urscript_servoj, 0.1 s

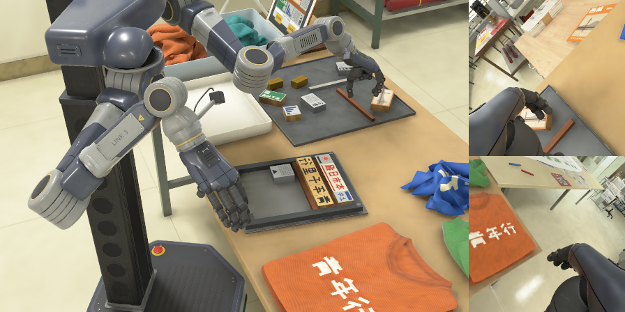R joints 107 70 -54 128 66 -104 38, 303 -440 266, 0 0 -100, 82 -57 0, 96, tips 15 -12 123, 21 106 124, 4 106 125, -13 107 122, -28 104 102. L joints -36 73 90 87 -51 -59 -39, 587 288 98, -1 0 -100, -95 -31 1, 59, tips 15 -10 125, 24 -83 126, 7 -84 125, -10 -40 66, -21 -39 60. Torso joints 555. Base. Camera 497 -1331 1063, -15 79 -60, 99 16 -4
servoj([1.8608, 1.2131, -0.9345, 2.2353, 1.1567, -1.8097, 0.6576]) # right
rq_move(0) # right
set_thumb([0.015, -0.012, 0.123]) # right
set_index([0.021, 0.106, 0.124]) # right
set_middle([0.004, 0.106, 0.125]) # right
set_ring([-0.013, 0.107, 0.122]) # right
set_little([-0.028, 0.104, 0.102]) # right
servoj([-0.6353, 1.2710, 1.5744, 1.5182, -0.8880, -1.0247, -0.6848]) # left
rq_move(99) # left
set_thumb([0.015, -0.010, 0.125]) # left
set_index([0.024, -0.083, 0.126]) # left
set_middle([0.007, -0.084, 0.125]) # left
set_ring([-0.010, -0.040, 0.066]) # left
set_little([-0.021, -0.039, 0.060]) # left
set_torso([0.555])
set_base([0.000, 0.000, 0.0000])

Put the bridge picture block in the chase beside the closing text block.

servoj([1.8610, 1.2143, -0.9329, 2.2346, 1.1582, -1.8109, 0.6571]) # right
servoj([-0.3518, 1.2900, 1.5296, 1.2968, -0.7502, -1.1457, -1.0108]) # left
rq_move(100) # left
set_little([-0.021, -0.039, 0.059]) # left
set_base([0.000, 0.000, 0.0001])
